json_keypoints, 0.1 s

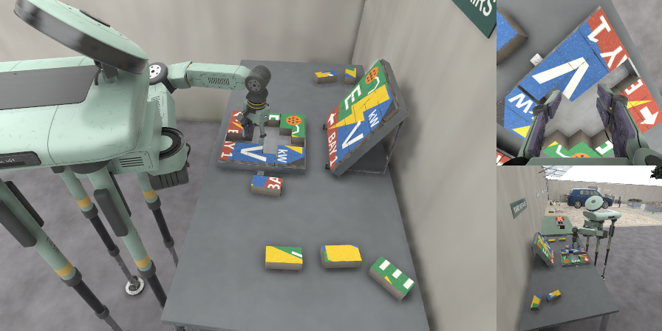R 520 220 96, -4 7 -100, -57 82 8, 61. Base. Camera 387 -690 858, 8 70 -71, 99 -13 -2
{"arm": {"points": [524.2, 211.7, 215.9, 542.6, 187.5, 93.0, 496.4, 253.5, 99.7]}, "base": [0.0, 0.0, 0.000]}

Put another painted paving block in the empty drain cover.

{"arm": {"points": [527.7, 153.7, 215.1, 537.7, 121.6, 93.1, 514.1, 198.7, 97.5]}, "base": [0.0, 0.2, 0.000]}
